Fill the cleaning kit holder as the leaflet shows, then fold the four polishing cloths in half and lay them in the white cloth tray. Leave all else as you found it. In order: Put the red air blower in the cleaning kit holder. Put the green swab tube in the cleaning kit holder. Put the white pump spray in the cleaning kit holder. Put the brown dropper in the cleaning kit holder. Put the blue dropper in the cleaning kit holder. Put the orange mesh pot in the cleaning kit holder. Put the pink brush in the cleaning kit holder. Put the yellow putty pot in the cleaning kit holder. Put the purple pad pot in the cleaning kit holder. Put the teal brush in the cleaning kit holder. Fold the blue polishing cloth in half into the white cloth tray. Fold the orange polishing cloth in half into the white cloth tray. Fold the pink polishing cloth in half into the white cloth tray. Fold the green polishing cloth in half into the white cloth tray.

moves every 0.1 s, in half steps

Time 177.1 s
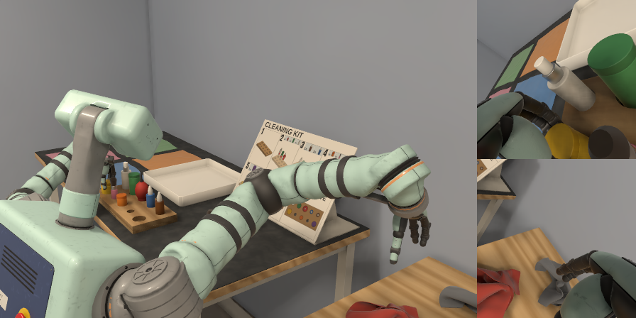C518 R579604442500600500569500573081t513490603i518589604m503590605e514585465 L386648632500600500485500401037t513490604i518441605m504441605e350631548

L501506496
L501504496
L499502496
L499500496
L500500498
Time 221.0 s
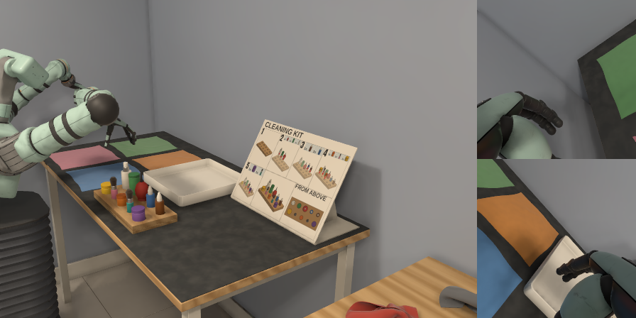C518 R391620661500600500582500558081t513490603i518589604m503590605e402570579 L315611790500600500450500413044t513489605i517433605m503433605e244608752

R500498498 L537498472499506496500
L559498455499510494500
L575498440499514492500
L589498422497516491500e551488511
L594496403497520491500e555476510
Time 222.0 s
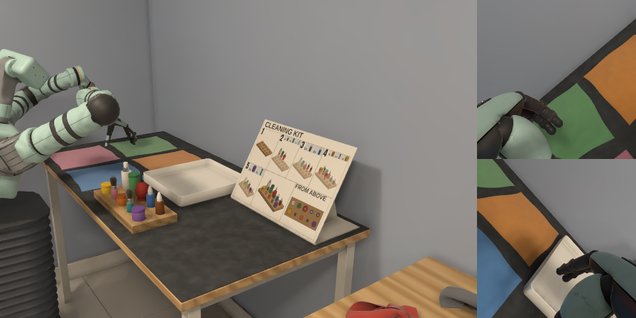C518 R391620661500600500582500558081t513490603i518589604m503590605e402570579 L357613740508600496425504434044t513489605i517433605m503433605e269595755

L525508379500518502500e545440488
Re501504504 L510514394501516504500e538442482
L497516412503512507500e530444481
L490516431503506507500e522446479
L485514449501504506500e514450478
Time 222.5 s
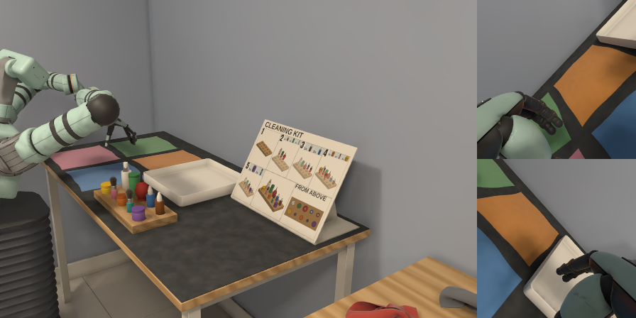C518 R391620661500600500582500558081t513490603i518589604m503590605e402570579 L358617717503600499419502442044t513489605i517433605m503433605e277578750

L482512462501502504500e509462481
L484508475502500502500e506478489
L490504486502500502500e505486493
hold
hold
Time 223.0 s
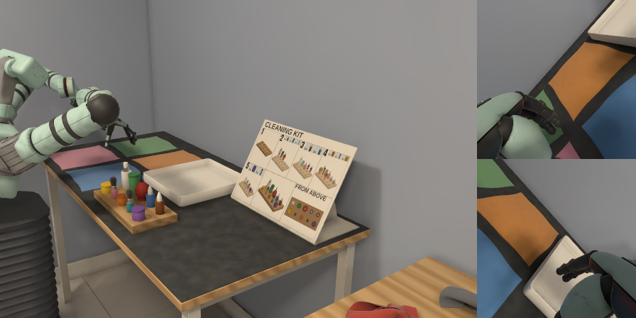C518 R391620661500600500582500558081t513490603i518589604m503590605e402570579 L355620712500600500418500442044t513489605i517433605m503433605e278571747

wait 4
L498496500
L498498502
hold
hold
R496500499t500501501i500499501m500498500 L498500498t499501500i500498500m500498500
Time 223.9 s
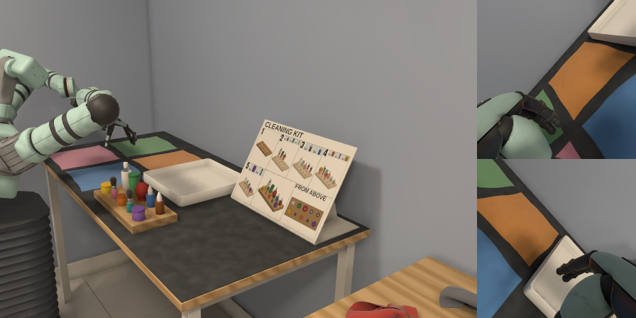C518 R391620661500600500582500558081t513490603i518589604m503590605e402570579 L355620712500600500418500442044t513489605i517433605m503433605e278572747

R494506501t500507501i500493501m500493500 L497506495t499503500i500496500m500497500
R489514502500502500500t500511501i500488501m500488500 L497514493500502500500i500497500m500497500
R487522506t500514501i500490500m500488500 L499524494t500502500
R482532509500502500500t500512500i500494499m500488500 L497534493500502500500
R478540510500504500500t500505500i500494499m500495500 L497540491
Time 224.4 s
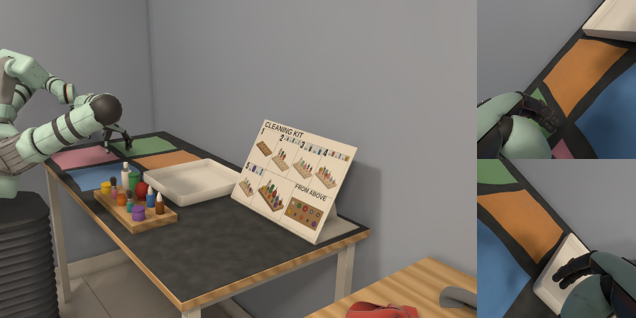C518 R388627663500600500583500556057t513505605i518575606m503574605e403571583 L355627711500600500417500443050t513492605i518430605m503430605e280574748

R476544510t500504500i500497500m500495500 L498544489500504500500
R476544510500502500500i500496500 L496548487
R478546508502504500500t500507500i500499500m500498500 L498550489500504500500
R481548507t500501500i500499500m500499500 L497550491
R485550505500502500500t500505500i500497500m500497500 L497548493500502500500
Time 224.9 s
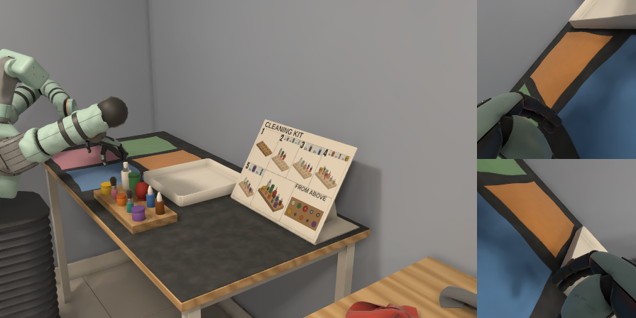C518 R382641666500600500584500554049t513510605i518571606m504571605e405575594 L354642708500600500416500446050t513492605i518430605m503430605e284581749

R489550504t500498500i500499500m500499500 L499548496
R491550503 L499548496
R494548501m500501500 L499544496
R498540498 L498536498
R500528498 L498528500
